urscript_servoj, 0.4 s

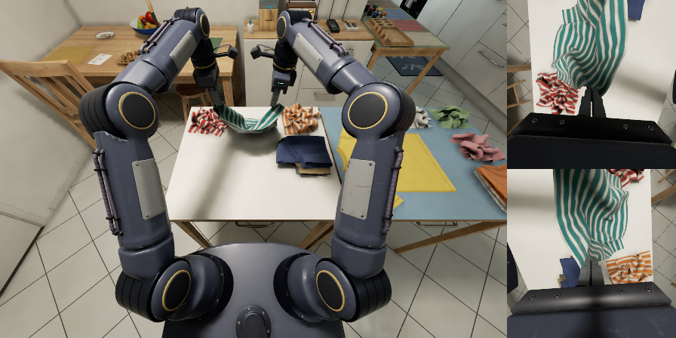R joints -14 49 14 44 -22 92 -61, 601 -72 1033, 2 14 -99, 99 -11 0, 1. L joints -13 47 2 43 -13 93 -74, 606 124 1033, 0 -14 -99, -100 -2 0, 2. Torso joints 440. Base. Head 0 56. Camera 45 0 1442, 56 0 -83, 0 -100 0
servoj([-0.2407, 0.8487, 0.2410, 0.7647, -0.3825, 1.6072, -1.0601]) # right
rq_move(252) # right
servoj([-0.2278, 0.8171, 0.0406, 0.7507, -0.2340, 1.6236, -1.2982]) # left
rq_move(250) # left
set_torso([0.440])
set_base([0.000, 0.000, 0.0000])
set_head([-0.0013, 0.9790])

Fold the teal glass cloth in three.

servoj([-0.3152, 0.7821, 0.2573, 0.7448, -0.3744, 1.7156, -1.0451]) # right
rq_move(255) # right
servoj([-0.2248, 0.6737, 0.0471, 0.8056, -0.2334, 1.7154, -1.3272]) # left
rq_move(255) # left
set_base([0.000, 0.000, -0.0003])
